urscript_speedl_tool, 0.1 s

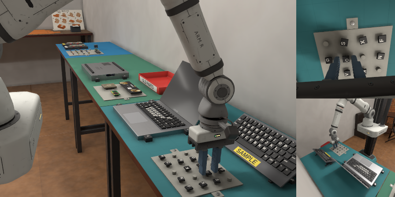R 164 430 695, -1 100 0, -93 -1 -37, 26. Base. Camera 1256, 0 32 95, 100 -1 0

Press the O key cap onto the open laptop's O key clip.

speedl(in_tool([0.000, 0.000, 0.000, 0.00, 0.00, 0.00]), a=5)
rq_move(195)
set_base([0.000, 0.000, 0.00])
